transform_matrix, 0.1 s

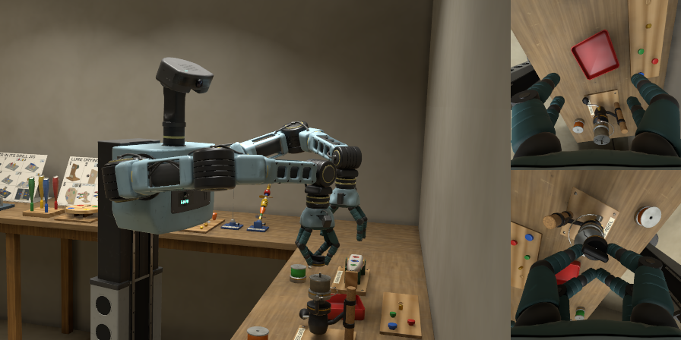R 488 18 222, 1 0 -100, -78 -63 -1, 26, tips 18 -21 130, 19 21 131, -19 6 126, -19 -6 126. L 480 253 243, 0 0 -100, 100 0 0, 93, tips 19 54 131, 19 -55 131, -19 -55 131, -19 55 131. Base. Camera 999 -1328 614, -45 88 -12, 89 46 3
right matrix: 0.627 -0.779 0.007 0.488 -0.779 -0.627 0.005 0.018 0.001 -0.008 -1.000 0.222; gripper: 0.026; thumb: 0.018 -0.021 0.130; index: 0.019 0.021 0.131; middle: -0.019 0.006 0.126; ring: -0.019 -0.006 0.126
left matrix: -0.003 1.000 -0.002 0.480 1.000 0.003 0.004 0.253 0.004 -0.002 -1.000 0.243; gripper: 0.093; thumb: 0.019 0.054 0.131; index: 0.019 -0.055 0.131; middle: -0.019 -0.055 0.131; ring: -0.019 0.055 0.131
base: 0.000 0.000 0.000

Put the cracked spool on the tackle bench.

right matrix: 0.600 -0.800 0.005 0.486 -0.800 -0.600 0.003 -0.054 0.000 -0.006 -1.000 0.239; gripper: 0.011; thumb: 0.018 -0.005 0.124; index: 0.019 -0.003 0.122; middle: -0.019 -0.002 0.123; ring: -0.019 0.002 0.123
left matrix: -0.003 1.000 -0.002 0.485 1.000 0.003 0.003 0.198 0.003 -0.002 -1.000 0.238; gripper: 0.074; thumb: 0.019 0.043 0.131; index: 0.019 -0.044 0.131; middle: -0.019 -0.044 0.131; ring: -0.019 0.044 0.131
